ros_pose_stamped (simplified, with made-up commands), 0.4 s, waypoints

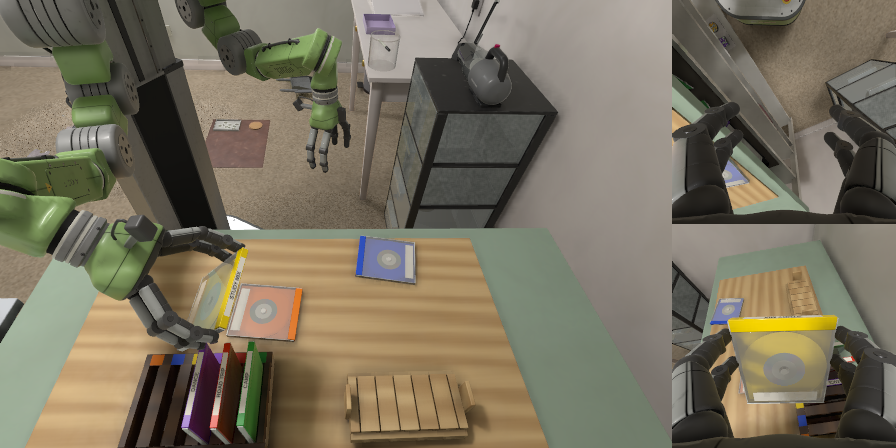R 529 -400 249, 69 35 -64, 40 -91 -7, 111, tips 18 -64 147, 18 63 146, -18 63 146, -18 -64 146. L 423 119 102, 10 1 -99, 0 100 1, 100, tips 18 59 147, 18 -58 147, -18 -59 147, -18 59 147. Base. Camera 770 -545 662, -29 60 -75, 88 47 4
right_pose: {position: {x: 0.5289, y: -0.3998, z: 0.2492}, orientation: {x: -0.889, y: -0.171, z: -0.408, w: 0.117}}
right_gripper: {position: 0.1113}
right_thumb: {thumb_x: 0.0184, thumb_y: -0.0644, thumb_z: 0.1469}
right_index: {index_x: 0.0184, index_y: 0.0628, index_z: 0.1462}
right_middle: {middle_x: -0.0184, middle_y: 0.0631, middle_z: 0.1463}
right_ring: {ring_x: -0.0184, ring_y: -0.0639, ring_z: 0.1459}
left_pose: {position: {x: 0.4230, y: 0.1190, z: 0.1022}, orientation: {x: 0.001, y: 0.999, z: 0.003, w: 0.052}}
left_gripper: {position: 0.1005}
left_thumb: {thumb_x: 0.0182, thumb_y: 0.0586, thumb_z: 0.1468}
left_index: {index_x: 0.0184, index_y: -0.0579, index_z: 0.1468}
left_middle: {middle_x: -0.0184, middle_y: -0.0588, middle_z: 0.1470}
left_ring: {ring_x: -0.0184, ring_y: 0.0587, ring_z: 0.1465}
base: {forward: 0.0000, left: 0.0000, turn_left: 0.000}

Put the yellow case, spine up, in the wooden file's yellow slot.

right_pose: {position: {x: 0.4990, y: -0.4673, z: 0.2225}, orientation: {x: -0.778, y: -0.175, z: -0.579, w: 0.169}}
right_gripper: {position: 0.0962}
right_thumb: {thumb_x: 0.0187, thumb_y: -0.0543, thumb_z: 0.1488}
right_index: {index_x: 0.0184, index_y: 0.0422, index_z: 0.1480}
right_middle: {middle_x: -0.0184, middle_y: 0.0432, middle_z: 0.1488}
right_ring: {ring_x: -0.0184, ring_y: -0.0389, ring_z: 0.1479}
left_pose: {position: {x: 0.4232, y: 0.1189, z: 0.1020}, orientation: {x: 0.001, y: 0.999, z: 0.003, w: 0.052}}
left_gripper: {position: 0.1009}
left_thumb: {thumb_x: 0.0182, thumb_y: 0.0587, thumb_z: 0.1468}
left_index: {index_x: 0.0184, index_y: -0.0578, index_z: 0.1468}
left_middle: {middle_x: -0.0184, middle_y: -0.0586, middle_z: 0.1470}
left_ring: {ring_x: -0.0184, ring_y: 0.0584, ring_z: 0.1466}
base: {forward: 0.0001, left: 0.0000, turn_left: 0.000}
